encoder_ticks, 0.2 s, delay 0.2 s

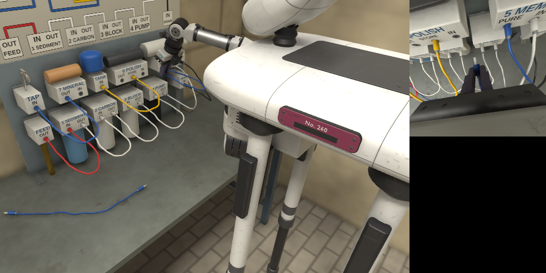R joints 72 109 -78 92 101 -76 23, 808 -190 352, 43 3 -90, 4 -100 -1, 13. Torso joints 616. Base. Camera -154 637 855, 54 -63 -55, -74 -67 3
2865,3286,1157,3100,3193,1178,2305,13,616,0,0,2048

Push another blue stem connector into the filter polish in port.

2821,3278,1150,3058,3153,1174,2339,0,615,0,0,2048
